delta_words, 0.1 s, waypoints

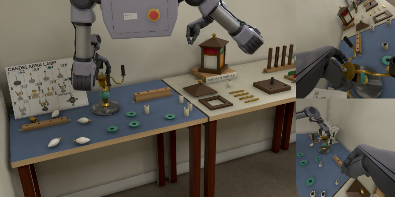R 204 455 1778, -25 94 -22, -76 -5 64, 0, tips 15 41 124, 21 51 125, 5 49 125, -12 41 60, -27 39 55. L -284 613 1768, -2 100 0, -61 -1 -79, 66, tips 15 -6 124, 24 -87 125, 5 -87 125, -11 -40 66, -27 -38 59. Base. Camera 831, -2 40 92, 100 5 0

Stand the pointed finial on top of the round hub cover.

R right 0 tipaway 0t500503498i500498499m500500499r500500500l500500500 L left 2 up 17 away 4 tipaway 0 close 4t500497500i500504500m500503500r500500499l500500500 B500500500
